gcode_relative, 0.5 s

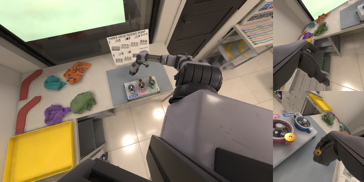R 350 -478 904, 1 -1 -100, 65 76 0, 20, tips 15 30 124, 22 65 125, 5 64 125, -12 43 55, -28 40 51. L 250 240 1022, 0 0 -100, -94 34 0, 96, tips 15 12 123, 26 -105 124, 5 -106 125, -16 -106 122, -40 -102 103. Base. Camera 177 -49 1732, 10 -30 -95, -94 -33 0

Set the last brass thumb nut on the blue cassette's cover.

T1 G91 G1 X0.0 Y67.8 Z24.1 A0.0 B0.1 C39.9 S4.8
